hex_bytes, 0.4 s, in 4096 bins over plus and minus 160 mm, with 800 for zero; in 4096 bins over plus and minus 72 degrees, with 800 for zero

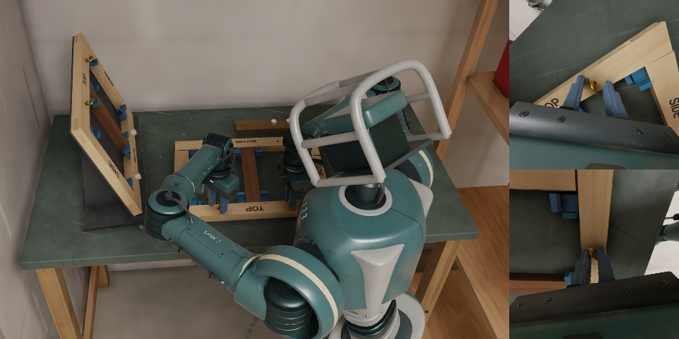R 142 1102 1092, -1 100 0, 35 0 -94, 12. L -56 1106 1069, 0 100 0, -76 0 65, 32. Base. Camera 1149, 3 67 74, 100 -4 0

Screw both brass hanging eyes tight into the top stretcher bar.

80080080080180080EFFF800800800800800800FFF800800800
